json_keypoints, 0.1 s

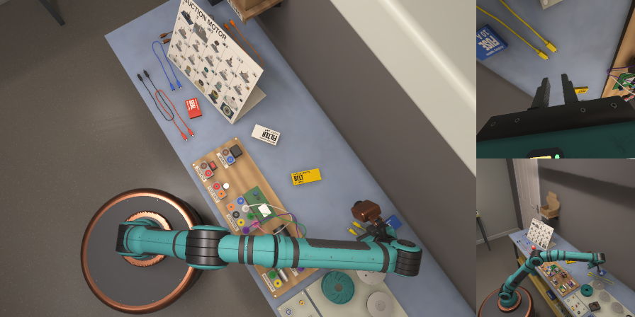R 585 -695 104, 22 38 -90, -87 50 0, 24. Base. Camera 328 -370 1268, 18 14 -97, 57 -82 -1
{"arm": {"points": [559.2, -740.2, 211.9, 604.1, -705.6, 103.9, 566.1, -683.7, 104.0]}, "base": [0.0, 0.0, 0.000]}

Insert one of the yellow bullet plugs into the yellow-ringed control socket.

{"arm": {"points": [591.6, -764.8, 187.2, 627.4, -711.6, 83.5, 584.9, -700.9, 83.5]}}
